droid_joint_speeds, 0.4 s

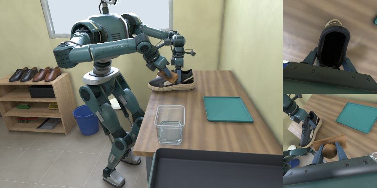R joints 84 64 -81 102 -67 62 -28, 491 -205 197, 19 62 -76, 88 -45 -14, 37. L joints 70 22 -75 93 -108 99 91, 460 60 80, 0 1 -100, 40 -92 -1, 70. Torso joints 373. Base. Camera 853 -1054 517, -46 78 -42, 87 48 -7

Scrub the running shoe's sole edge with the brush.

[-0.33, -0.15, 0.08, 0.11, 0.24, -0.21, -0.63, 1.00, 0.01, 0.21, -0.04, 0.21, 0.05, -0.04, -0.64, 0.45, 0.000, 0.000, 0.000, 0.000]
